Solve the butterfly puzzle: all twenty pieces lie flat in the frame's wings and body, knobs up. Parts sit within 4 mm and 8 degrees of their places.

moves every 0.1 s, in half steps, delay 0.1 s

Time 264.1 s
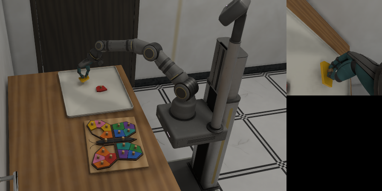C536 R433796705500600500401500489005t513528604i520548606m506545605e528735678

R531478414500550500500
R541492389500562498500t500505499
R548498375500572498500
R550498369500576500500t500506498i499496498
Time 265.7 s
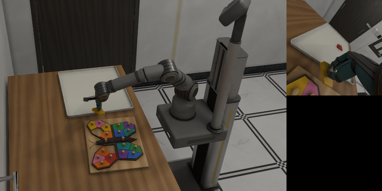C536 R463793623499600501497499600005t513528604i520547605m506545605e542724614

R523506440500536498500
R514506464500520496500
R506506484
hold
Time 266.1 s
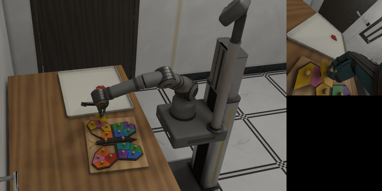C536 R467794613500600501517499598005t513528604i520547605m506545605e539730609

hold
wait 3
R500498502500502500500
hold
hold
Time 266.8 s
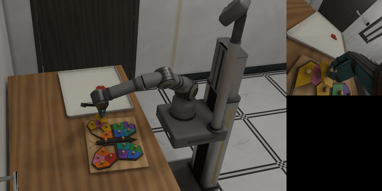C536 R467794613500600501518499598005t513528604i520547605m506545605e538731608

R498500502
Rt502506499
hold
hold
B500502500
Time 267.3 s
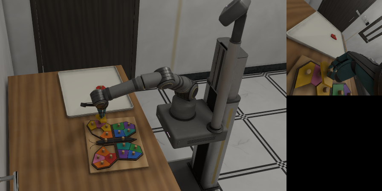C536 R467794613500600501519499598005t513528604i520547606m506545605e538731608

Rt500504499m500499500 B500511500
B500526500
B500542501
B500553501
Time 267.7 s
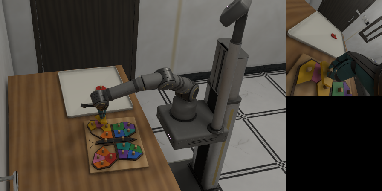C536 R468794610500600500519500598005t513528604i520547606m506545606e539731604

B500561501
B500563500
B500562501
B500555501
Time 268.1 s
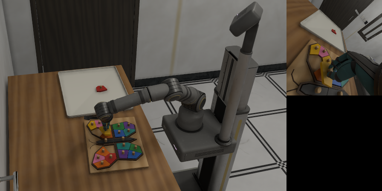C536 R475794587500600501518499598005t513528604i520547606m506545606e546731582

B500544501
B500529500
B500513500
hold
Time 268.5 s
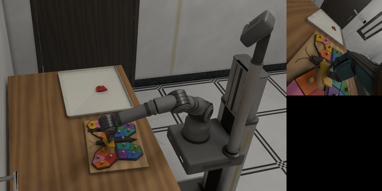C536 R480794568500600501518499598005t513528604i520547606m506545606e552731564

hold
hold
hold
hold
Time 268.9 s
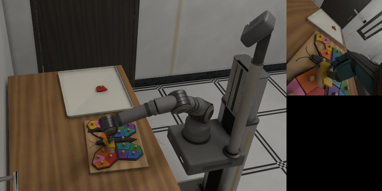C536 R480794568500600501518499598005t513528604i520547606m506545606e552731564

hold
R500518502502498492500
R500534502504496486500
R500544502504496486500
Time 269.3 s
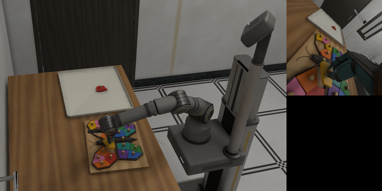C536 R481795568502600501518498598005t513528604i520547606m506545606e551732564

R500538500
R502530500
R500522502
R498516502
